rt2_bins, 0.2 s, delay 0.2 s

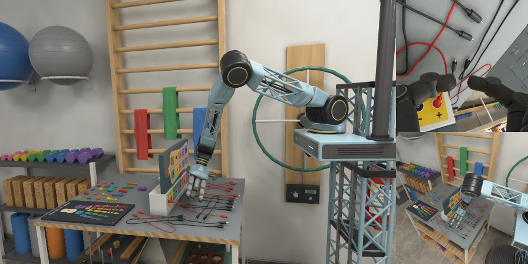R 708 53 886, 29 41 -86, -23 91 36, 16, tips 0 -21 158, 30 124 158, 0 18 160, -30 125 157. Camera 542 1211 1394, 10 -98 -15, -99 -10 -4

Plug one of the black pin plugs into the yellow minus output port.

0 113 132 128 114 127 174 229 128 128 128 128 128 128 128 128 128 128 128 128
